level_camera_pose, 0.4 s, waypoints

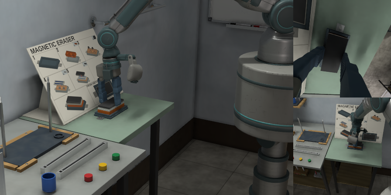R -101 645 1741, 13 99 -6, 88 -14 -46, 49. Camera 691, 1 34 94, 100 -2 0
R475661685513599494588486454049

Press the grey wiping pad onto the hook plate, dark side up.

R475662685513599494588486454064
